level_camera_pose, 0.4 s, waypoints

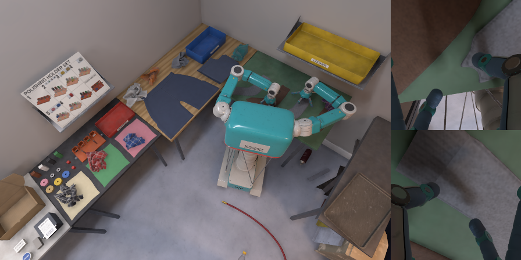R 741 1507 1000, 0 100 -1, -73 0 -68, 49, tips 0 -32 123, 92 0 112, 0 31 123, -92 0 112. L 460 1491 954, 0 100 1, 99 1 -15, 49, tips 0 32 123, 93 0 111, 0 -31 123, -92 0 112. Base. Camera 2350, -7 89 45, 100 8 0
R685877500500600499427500432049t500500500i500500500m500500500r500500500 L615873488500600501599501485049t500500500i500500500m500500500r500500500 B500500500

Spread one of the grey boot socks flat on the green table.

R695880502500600500435500424049i504500496r496500496 L627881478500600501599500485050t500501500i503500497r496500496
